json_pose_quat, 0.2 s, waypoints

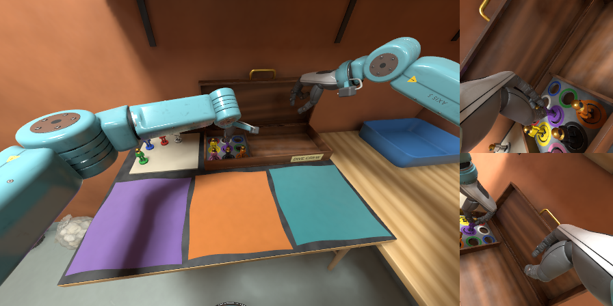R 643 -246 199, 26 15 -95, 83 48 30, 11, tips 15 28 124, 16 65 125, 7 44 74. L 647 -22 77, 14 10 -99, -98 19 -12, 5, tips 15 -36 124, 21 -53 125, 3 -58 126. Base. Head -3 43. Camera 185 -4 427, 73 -4 -68, -5 -100 0
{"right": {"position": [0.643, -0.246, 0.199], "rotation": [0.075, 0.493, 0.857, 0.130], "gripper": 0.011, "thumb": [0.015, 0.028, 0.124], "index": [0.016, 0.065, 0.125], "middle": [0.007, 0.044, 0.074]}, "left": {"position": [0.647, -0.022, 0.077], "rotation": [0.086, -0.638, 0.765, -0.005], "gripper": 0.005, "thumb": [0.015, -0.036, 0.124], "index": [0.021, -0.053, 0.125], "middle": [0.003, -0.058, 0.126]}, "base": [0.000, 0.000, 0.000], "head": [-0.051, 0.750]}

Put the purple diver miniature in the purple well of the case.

{"right": {"index": [0.015, 0.064, 0.125], "middle": [0.007, 0.044, 0.073]}, "left": {"position": [0.647, -0.022, 0.072], "gripper": 0.000, "thumb": [0.016, -0.045, 0.121], "index": [0.021, -0.049, 0.123], "middle": [0.004, -0.053, 0.124]}, "head": [-0.051, 0.747]}
